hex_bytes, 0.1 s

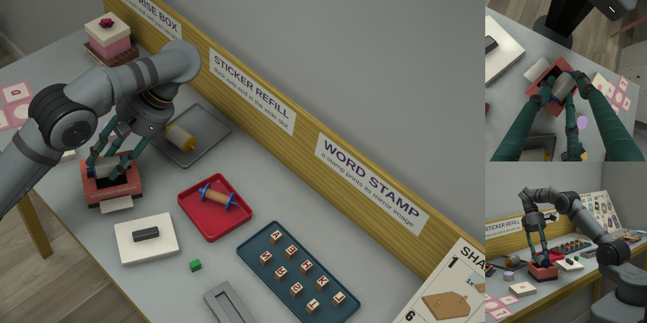R -240 974 733, -55 82 -18, -78 -58 -25, 48. Base. Camera 1884, 4 79 61, 100 -5 0

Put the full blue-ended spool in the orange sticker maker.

8057EE812800800800ABA800800800
